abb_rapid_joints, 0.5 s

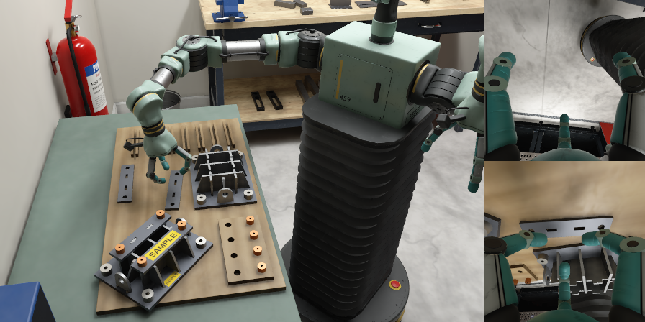R joints 93 46 -99 72 -107 104 -16, 553 -333 929, -12 16 -98, -98 -15 9, 55, tips 0 -35 136, 31 18 137, -31 18 137. L joints 141 67 -104 115 -115 145 -97, 333 360 1186, 0 0 -100, 0 -100 0, 142, tips 0 82 147, 71 -41 147, -71 -41 147. Torso joints 355. Base. Camera 1208 510 1753, -61 -53 -60, -65 76 -1
T_ROB_R: MoveAbsJ [93.2,46.5,-99.4,72.2,-107.4,104.1,-16.5], vmax, fine, tool0;
T_ROB_R: g_MoveTo 54.9;
T_ROB_R: Set_thumb [0.0,-35.2,136.4];
T_ROB_R: Set_index [30.9,17.8,137.1];
T_ROB_R: Set_middle [-30.5,18.1,136.7];
T_ROB_L: MoveAbsJ [141.4,67.1,-104.2,114.7,-115.4,145.4,-96.6], vmax, fine, tool0;
T_ROB_L: g_MoveTo 142.1;
T_ROB_L: Set_thumb [0.0,82.0,146.6];
T_ROB_L: Set_index [71.1,-41.1,146.5];
T_ROB_L: Set_middle [-71.1,-41.0,146.5];
Set_torso [355.3];
Set_base [0.0,0.0,0.0];

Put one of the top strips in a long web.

T_ROB_R: MoveAbsJ [96.8,43.2,-106.6,71.3,-108.3,107.1,-53.3], vmax, fine, tool0;
T_ROB_R: g_MoveTo 55.6;
T_ROB_R: Set_thumb [0.0,-35.5,137.4];
T_ROB_R: Set_index [30.7,17.9,136.6];
T_ROB_R: Set_middle [-30.8,18.3,136.8];
